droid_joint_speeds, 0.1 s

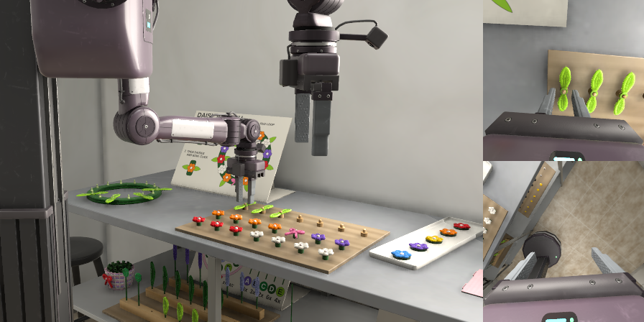R joints -31 120 23 122 -67 16 139, 393 -328 331, 0 0 -100, 0 -100 0, 110. L joints -2 -2 34 90 7 -87 6, 369 436 42, 0 0 -100, 74 -68 0, 32. Torso joints 850. Base. Camera 236 -1038 434, 8 98 -18, 100 -8 1

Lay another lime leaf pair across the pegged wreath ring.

[0.01, 0.00, 0.00, 0.01, 0.00, 0.00, 0.00, 0.00, 0.00, -0.01, 0.01, -0.06, 0.00, 0.06, 0.00, 0.71, 0.000, 0.000, 0.000, 0.00]
